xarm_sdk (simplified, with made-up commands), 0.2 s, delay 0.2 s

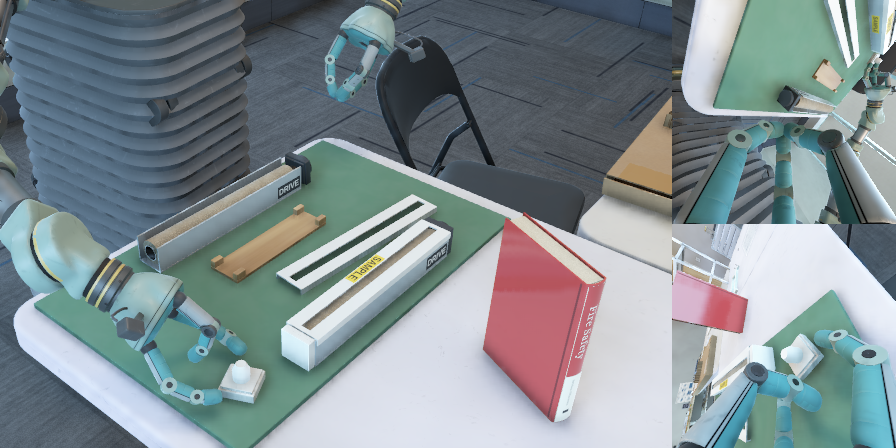R 682 -509 54, 83 29 -48, -45 -16 -88, 65, tips 0 28 102, 41 23 147, -41 23 147. L 480 32 134, -7 -68 -73, 83 -45 34, 0, tips 0 7 146, 7 -4 147, -6 -4 147. Camera 1152 -1029 727, -44 69 -57, 83 55 2
right.set_servo_cartesian([682.1, -509.1, 54.4, -118.6, 0.2, -70.6])
right.set_gripper_position(389)
right.move_thumb(0.0, 28.1, 102.4)
right.move_index(40.9, 23.1, 146.5)
right.move_middle(-40.5, 23.1, 146.8)
left.set_servo_cartesian([479.7, 31.8, 134.4, 155.1, 36.2, 46.2])
left.set_gripper_position(0)
left.move_thumb(0.0, 7.3, 145.9)
left.move_index(7.4, -3.7, 146.6)
left.move_middle(-6.0, -4.3, 146.9)

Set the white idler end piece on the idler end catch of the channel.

right.set_servo_cartesian([686.1, -507.1, 38.0, -118.6, 0.1, -70.7])
right.set_gripper_position(392)
right.move_thumb(0.0, 28.0, 102.4)
right.move_index(41.0, 23.6, 146.8)
right.move_middle(-40.6, 23.2, 146.8)
left.set_servo_cartesian([479.6, 32.0, 134.5, 155.1, 36.2, 46.2])
left.set_gripper_position(3)
left.move_thumb(0.0, 3.9, 144.6)
left.move_index(3.1, -1.7, 143.6)
left.move_middle(-1.0, -1.6, 145.0)
